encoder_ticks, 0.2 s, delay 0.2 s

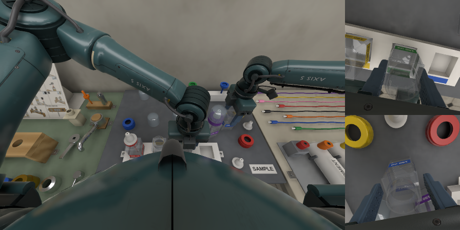R joints 100 55 -111 113 -90 76 -36, 417 -240 78, 0 0 -100, -100 -5 0, 67. L joints 104 3 -109 116 -85 68 -71, 281 -44 85, 1 0 -100, -1 -100 0, 47. Torso joints 360. Base. Head 0 52. Camera 105 0 481, 62 0 -79, 0 -100 0
3183,2674,782,3333,1023,2909,1637,67,3231,2081,810,3363,1081,2824,1241,47,360,0,0,2048,2047,2639

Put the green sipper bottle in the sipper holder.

3182,2674,781,3332,1023,2908,1636,67,3225,2079,804,3361,1073,2819,1244,38,360,0,0,2048,2046,2638
